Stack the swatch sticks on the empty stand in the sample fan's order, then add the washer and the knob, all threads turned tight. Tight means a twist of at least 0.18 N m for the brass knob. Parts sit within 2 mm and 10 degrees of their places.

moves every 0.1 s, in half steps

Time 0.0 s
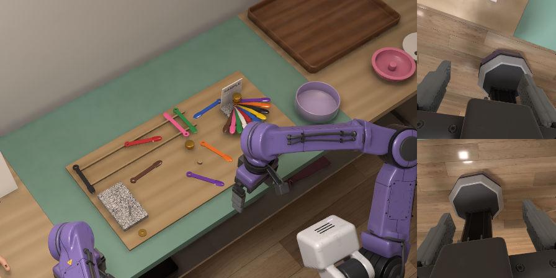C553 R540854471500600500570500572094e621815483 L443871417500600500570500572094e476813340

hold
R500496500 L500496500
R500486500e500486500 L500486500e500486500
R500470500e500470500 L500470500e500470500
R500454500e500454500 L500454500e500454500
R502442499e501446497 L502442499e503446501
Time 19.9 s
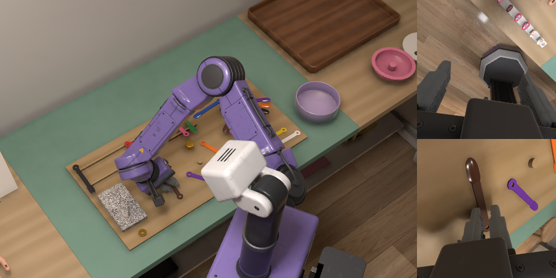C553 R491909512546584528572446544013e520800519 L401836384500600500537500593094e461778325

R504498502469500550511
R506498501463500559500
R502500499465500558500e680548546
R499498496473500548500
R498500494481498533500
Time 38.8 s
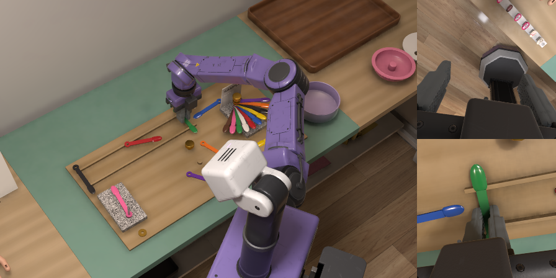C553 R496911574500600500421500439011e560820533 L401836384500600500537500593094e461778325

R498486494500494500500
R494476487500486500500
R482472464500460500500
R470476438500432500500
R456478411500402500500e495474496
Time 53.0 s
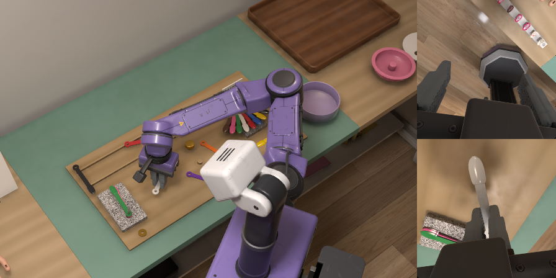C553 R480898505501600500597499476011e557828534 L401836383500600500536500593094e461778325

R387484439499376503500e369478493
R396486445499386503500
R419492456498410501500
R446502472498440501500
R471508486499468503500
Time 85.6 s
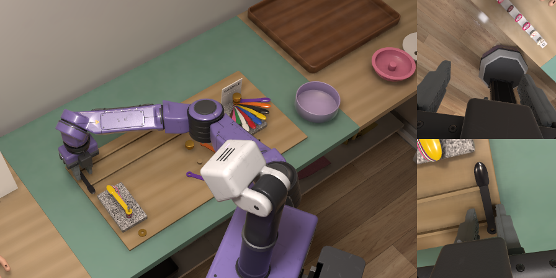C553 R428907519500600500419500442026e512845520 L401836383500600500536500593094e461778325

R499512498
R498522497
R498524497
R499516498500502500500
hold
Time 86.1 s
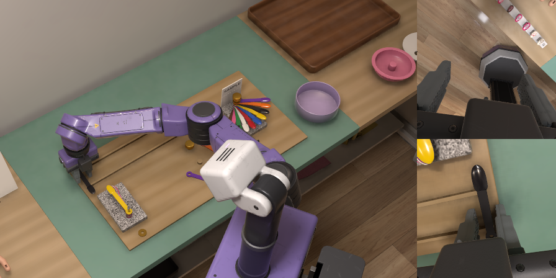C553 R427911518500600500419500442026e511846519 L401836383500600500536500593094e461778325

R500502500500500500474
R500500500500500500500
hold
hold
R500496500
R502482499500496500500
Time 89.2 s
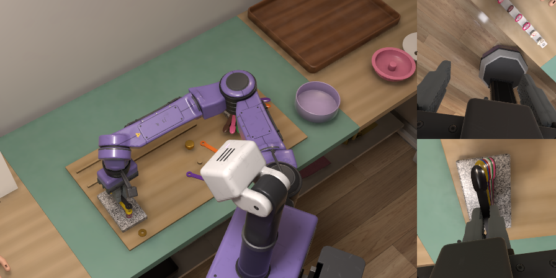C553 R456897495500600500577500564011e531829531 L401836383500600500536500593094e461778325

R498506501
R498518501500498500500
R500530500
R503532501
R500526500
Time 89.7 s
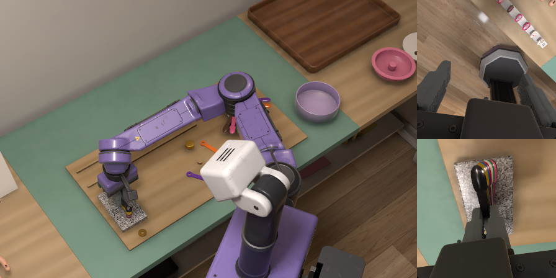C553 R456902495500600500576500565011e531831531 L401836383500600500536500593094e461778325

R500514500
hold
hold
hold
R500500500500500500512
hold
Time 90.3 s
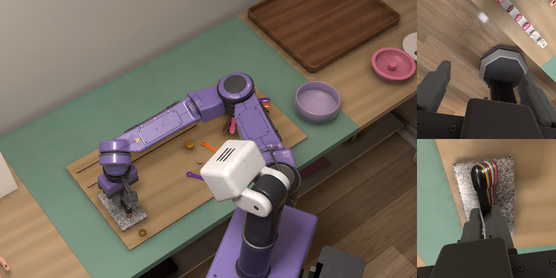C553 R456903495500600500576500565023e530831531 L401836383500600500536500593094e461778325

hold
hold
R500496500
R500490500
R503478501500502500500
R505468504500506500500
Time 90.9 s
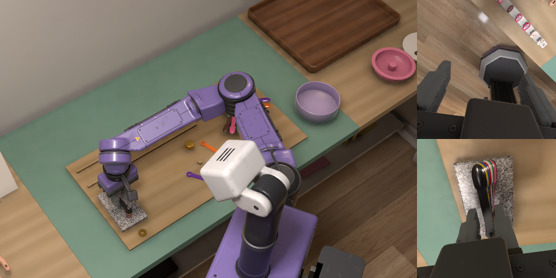C553 R456901495500600500576500564023e531831531 L401836383500600500536500593094e461778325

R519466516500524500500e526494509
R537474533500552500500e551500514
R564492553500584500500e581510515
R583506571500610500500
R596518582500628500500
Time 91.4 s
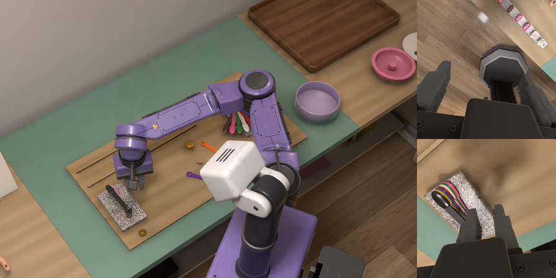C553 R468898505499600500599501517023e543831534 L401836383500600500536500593094e461778325

R601520586500634500500
R602522585499636498500
R602522585499636498500
R602522588501638497503
R602522588502638499500
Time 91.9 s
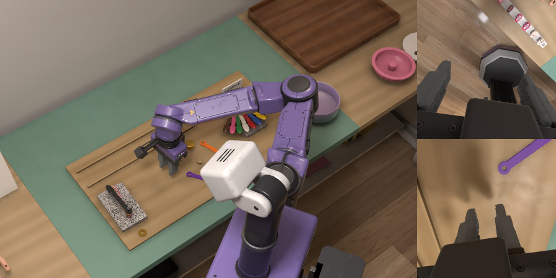C553 R488902522500600500572500431026e570832532 L401836383500600500536500593094e461778325

R602522588502638499500e597494467
R604522586500638500500e590490465
R600522584500634500500
R595522580500628500500
R581518568502608499500
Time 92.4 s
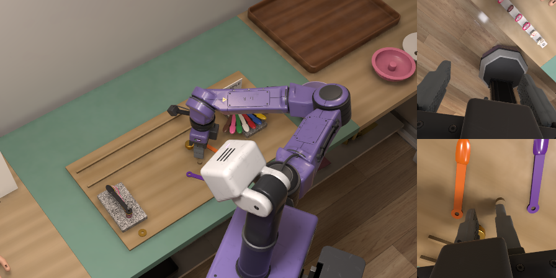C553 R511908542499600500469500405026e589831524 L401836383500600500536500593094e461778325

R560512551502580499500
R536508531501550497500
R516502516500524500500
hold
hold
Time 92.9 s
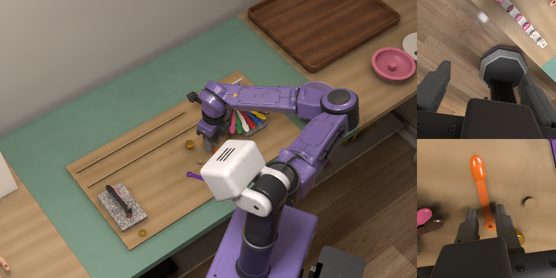C553 R518909548500600500442500418026e594831520 L401836383500600500536500593094e461778325

hold
R500512500
R501524502
R501524502
R501516502
hold
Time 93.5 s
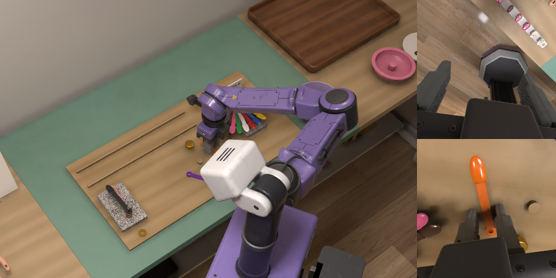C553 R518912548500600500443500418026e593832521 L401836383500600500536500593094e461778325

R500502500500500500474
hold
hold
hold
R500498500
R499486498
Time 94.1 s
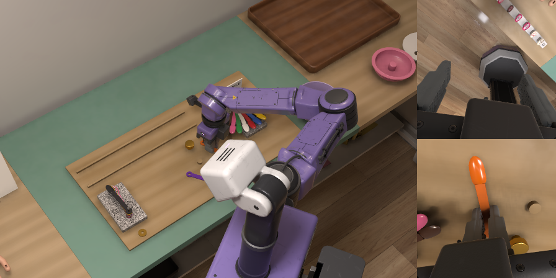C553 R518913548500600500443500418011e593832521 L401836383500600500536500593094e461778325

R495470493500494500500
R480452482500472500500
R462444466500446500500
R437454444500416500500
R421470428499394498500
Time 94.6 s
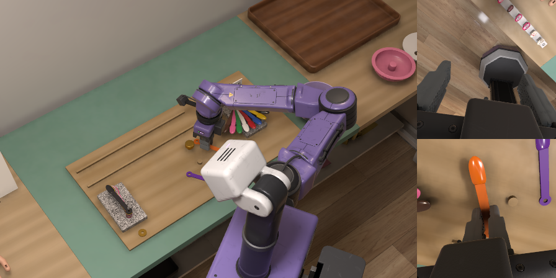C553 R512903543500600500467500406011e592831522 L401836383500600500536500593094e461778325

R411482418499378498500
R409486417500374500500
R408486416500372500500
R408486416500372500500
R408486416498372501500
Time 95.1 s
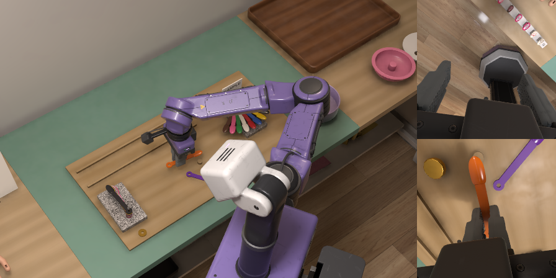C553 R492900525501600501557500418011e575831530 L401836383500600500536500593094e461778325

R408486416498372501500
R409486414498372501500e395504517
R409486414498372501500e389506509
R409488414498372501500
R409486417498374501500
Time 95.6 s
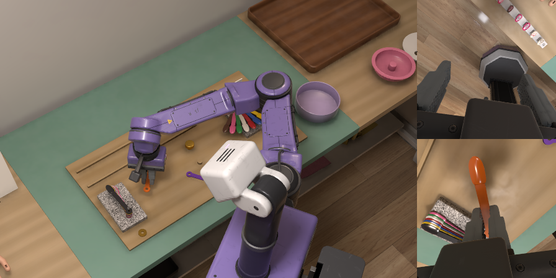C553 R474897508500600500600500491011e551832534 L401836383500600500536500593094e461778325

R416488424501384502500
R428490435501400502500
R450500452500428500500
R471508472498456501500
R486510487498480501500
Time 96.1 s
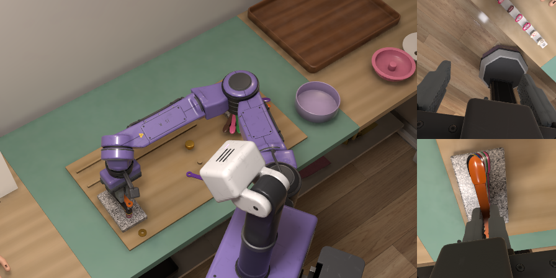C553 R459896494501600500578499562011e532830531 L400836383500600500536500593094e461778325

hold
R500502500500498500500
hold
hold
R500502500
R500506500
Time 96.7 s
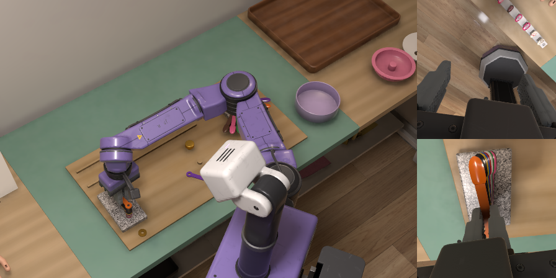C553 R458897493500600500575500567011e532830531 L401836383500600500536500593094e461778325

R502518499
R502530499e499520498
R500530500
R501522502
R501514502
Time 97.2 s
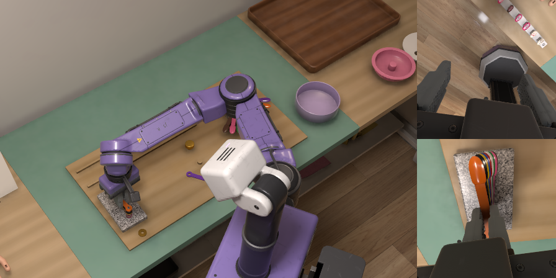C553 R458901493500600499575500567011e531833531 L401836383500600500536500593094e461778325

hold
hold
hold
hold
R501502502
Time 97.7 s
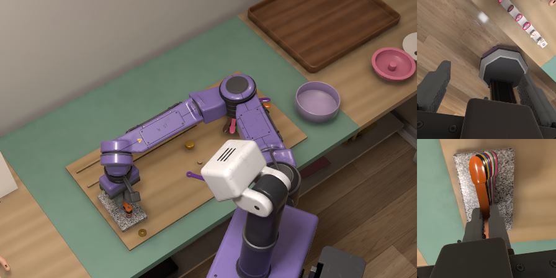C553 R458901493500600499575500567011e531833531 L401836383500600500536500593094e461778325

R501496502
R501502502
R501510502
R500510500
hold
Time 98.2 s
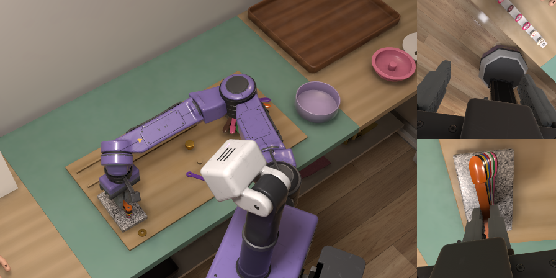C553 R458901493500600499575500567011e532833531 L401836383500600500536500593094e461778325

hold
hold
R500502500
R500492500
R500482500
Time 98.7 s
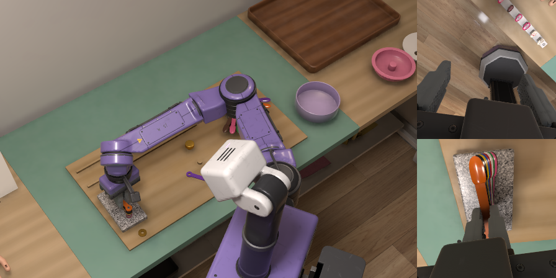C553 R458901493500600500575500567011e531833531 L401836383500600500536500593094e461778325

R500476500
R500480500
hold
hold
R500500500
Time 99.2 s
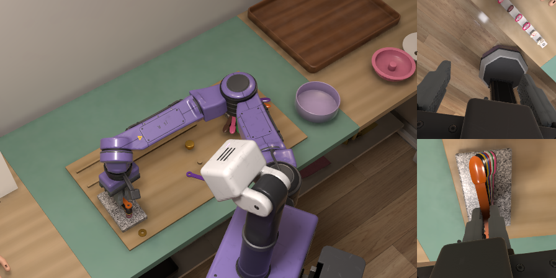C553 R458898493500600500575500567011e532831531 L401836383500600500536500593094e461778325

hold
R502500499501500502500
R500498500506500505500
R500496500511500509500
hold
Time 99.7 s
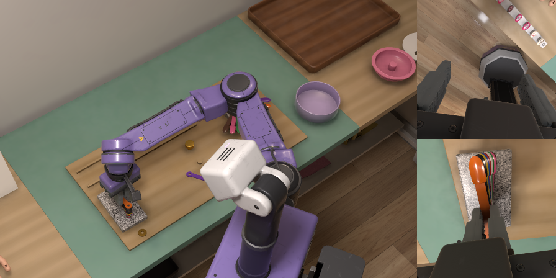C553 R458898493498600503575500567011e532831531 L401836383500600500536500593094e461778325

R500498500506500505500
hold
hold
hold
R500502500
R500506500
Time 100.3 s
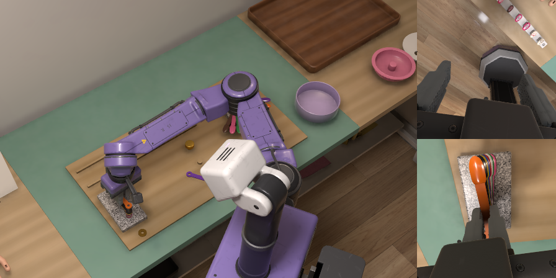C553 R458897493495600506575500567011e533831531 L401836383500600500536500593094e461778325

R500520500
R500532500
R500530500
hold
hold
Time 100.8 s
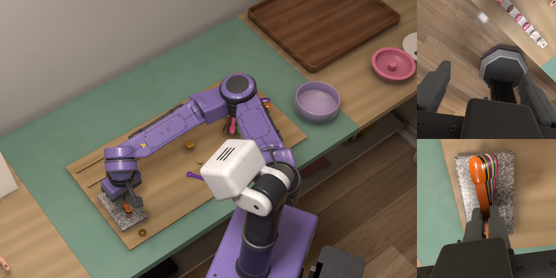C553 R458902493495600505575500567011e532832531 L401836383500600500536500593094e461778325

hold
hold
R500500500500500500512
hold
hold
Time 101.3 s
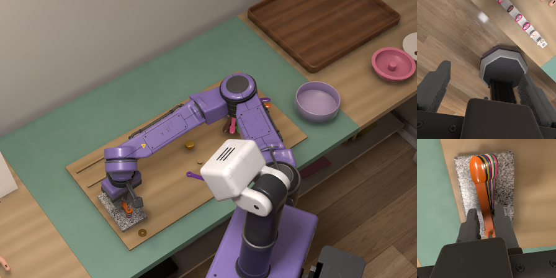C553 R458902493495600505575500567023e532832531 L401836383500600500536500593094e461778325

hold
R500496500
R500490500
R504480502500504500500
R509474503500512500500
R524478513500534500500
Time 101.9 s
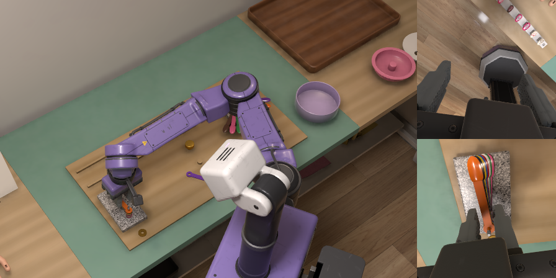C553 R459899494495600506577500563023e533831531 L401836383500600500536500593094e461778325

R544490525499564503500
R566506539499596503500
R585516548499620503500e588516512
R595520553498634504500
R598522554498638504500
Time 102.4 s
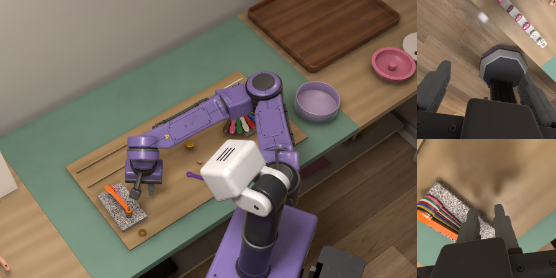C553 R472900502498600507600502500023e548833534 L401836383500600500536500593094e461778325

R596522555498640504503
R596522555498640504500
R596522555495642503500
R598522554495642503500
R595522553493638505500
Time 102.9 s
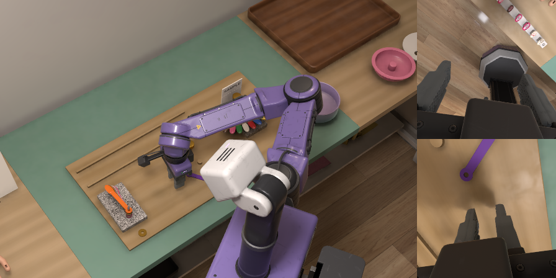C553 R495906515501600504539503408026e572832531 L401836383500600500536500593094e461778325

R590520549493632505500
R576518543496614505500
R558512531497586502500e558490472
R534508518498552501500e534492482
R516504509e514494493
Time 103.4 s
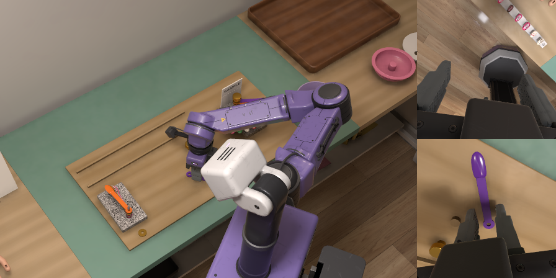C553 R509909522500600500472500404026e589830524 L401836383500600500536500593094e461778325

R505502504500508500500e505498497
hold
hold
hold
R501512497
R501524497
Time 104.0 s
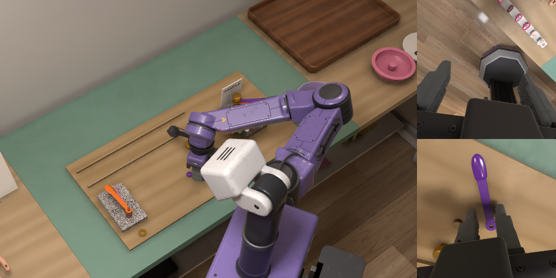C553 R509910523500600500469500405026e590829524 L401836383500600500536500593094e461778325

R502524499
R500516500
hold
R500502500500500500474
R500500500
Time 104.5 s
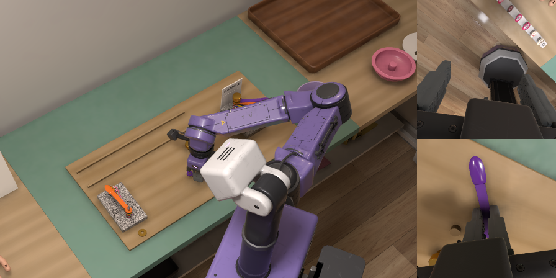C553 R509913522500600500469500405011e589830524 L401836383500600500536500593094e461778325

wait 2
R499498498
R496486498500494500500
R488476494500484500500
R471470483500460500500
R452472473500432500500
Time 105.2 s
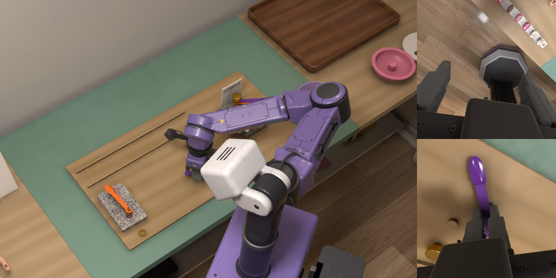C553 R508909521500600500478500402011e588830525 L401836383500600500536500593094e461778325

R432476462500402500500
R420476455500384500500
R414476453500376500500
R413476451500372500500
R411476449500372500500e401512522
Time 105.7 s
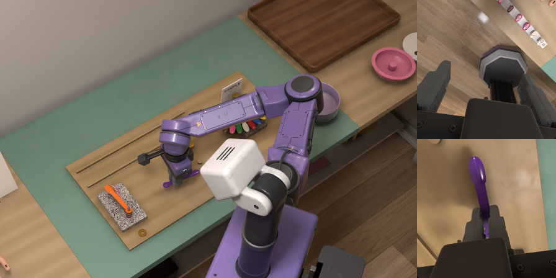C553 R491904512500600501558500418011e571831532 L401836383500600500536500593094e461778325

R411476449500372500500e402514517
R413476448498372501500
R413476448498370501500
R411476449498370501500
R413476451500372500500
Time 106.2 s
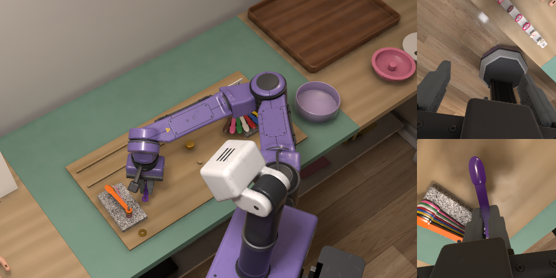C553 R474900502500600500600500492011e548833534 L401836383500600500536500593094e461778325

R420478455500384500500
R431482463501398502500e424490485
R452494473501428502500e445498487
R470504482501454502500
R487508492500478500500
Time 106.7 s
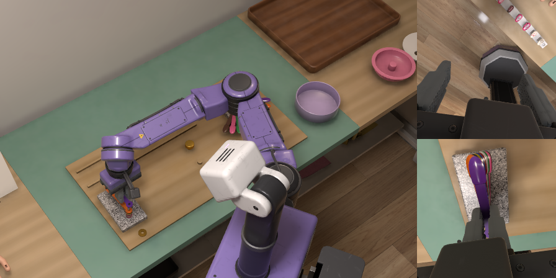C553 R458896493500600500576500565011e532831531 L401836383500600500536500593094e461778325

hold
hold
hold
R502502499
R502506499
R502520499500498500500
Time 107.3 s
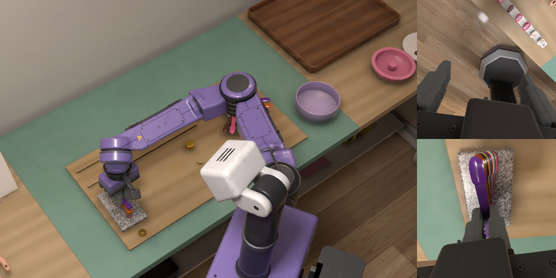C553 R458897493500600500573500568011e531831531 L401836383500600500536500593094e461778325

R500530500
R500528500
hold
hold
hold
hold
